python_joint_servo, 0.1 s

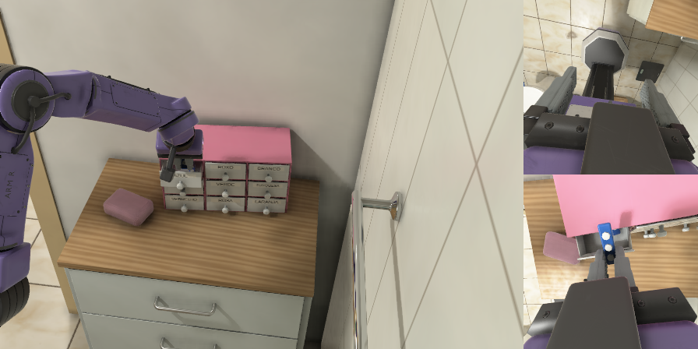R joints 147 1 -30 99 61 -45 -55, 568 -424 199, 43 5 -90, 12 -99 0, 15. L joints 137 17 86 93 95 120 -144, 359 -11 403, 0 0 -100, 0 -100 0, 94. Torso joints 744. Camera -359 -672 1020, 74 6 -67, 11 -99 4
right.servo_j([2.557, 0.015, -0.532, 1.722, 1.061, -0.779, -0.959])
right.gripper.move(0.015)
left.servo_j([2.395, 0.305, 1.496, 1.629, 1.649, 2.101, -2.511])
left.gripper.move(0.094)
torso.move(0.744)

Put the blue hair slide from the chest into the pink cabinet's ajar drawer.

right.servo_j([2.551, -0.017, -0.473, 1.723, 1.087, -0.719, -0.948])
right.gripper.move(0.000)
